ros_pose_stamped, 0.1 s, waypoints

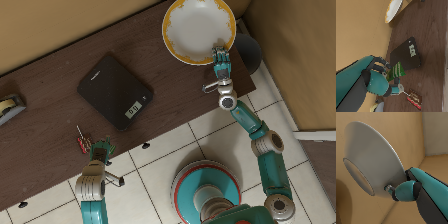R 580 -202 103, 95 -28 -17, 21 13 97, 0, tips 10 28 80, 14 35 82, 2 37 83, -8 41 80, -17 44 72. L 448 222 160, 12 4 -99, -82 57 -8, 13, tips 11 -17 72, 10 -49 73, 4 -30 41, -6 -28 37, -14 -28 33. Camera 406 45 1045, 7 -3 -100, -43 -90 0
right_pose: {position: {x: 0.5802, y: -0.2019, z: 0.1033}, orientation: {x: 0.568, y: 0.511, z: 0.337, w: 0.550}}
right_gripper: {position: 0.0000}
right_thumb: {thumb_x: 0.0098, thumb_y: 0.0283, thumb_z: 0.0804}
right_index: {index_x: 0.0139, index_y: 0.0353, index_z: 0.0824}
right_middle: {middle_x: 0.0017, middle_y: 0.0375, middle_z: 0.0829}
right_ring: {ring_x: -0.0080, ring_y: 0.0414, ring_z: 0.0800}
right_little: {little_x: -0.0173, little_y: 0.0435, little_z: 0.0717}
left_pose: {position: {x: 0.4481, y: 0.2216, z: 0.1601}, orientation: {x: -0.463, y: 0.884, z: -0.010, w: 0.065}}
left_gripper: {position: 0.0125}
left_thumb: {thumb_x: 0.0113, thumb_y: -0.0172, thumb_z: 0.0720}
left_index: {index_x: 0.0105, index_y: -0.0493, index_z: 0.0727}
left_middle: {middle_x: 0.0041, middle_y: -0.0300, middle_z: 0.0415}
left_ring: {ring_x: -0.0064, ring_y: -0.0279, ring_z: 0.0373}
left_little: {little_x: -0.0145, little_y: -0.0278, little_z: 0.0335}

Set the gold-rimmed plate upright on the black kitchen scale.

right_pose: {position: {x: 0.5797, y: -0.2014, z: 0.1088}, orientation: {x: 0.561, y: 0.503, z: 0.345, w: 0.560}}
right_thumb: {thumb_x: 0.0177, thumb_y: 0.0619, thumb_z: 0.0487}
right_index: {index_x: 0.0120, index_y: 0.0121, index_z: 0.0661}
right_middle: {middle_x: 0.0038, middle_y: 0.0236, middle_z: 0.0741}
right_ring: {ring_x: -0.0074, ring_y: 0.0363, ring_z: 0.0777}
right_little: {little_x: -0.0178, little_y: 0.0404, little_z: 0.0713}
left_pose: {position: {x: 0.4486, y: 0.2217, z: 0.1594}, orientation: {x: -0.463, y: 0.884, z: -0.010, w: 0.065}}
left_gripper: {position: 0.0000}
left_thumb: {thumb_x: 0.0117, thumb_y: -0.0222, thumb_z: 0.0704}
left_index: {index_x: 0.0114, index_y: -0.0425, index_z: 0.0701}
left_middle: {middle_x: 0.0042, middle_y: -0.0301, middle_z: 0.0415}
left_ring: {ring_x: -0.0065, ring_y: -0.0276, ring_z: 0.0372}
left_little: {little_x: -0.0143, little_y: -0.0279, little_z: 0.0333}
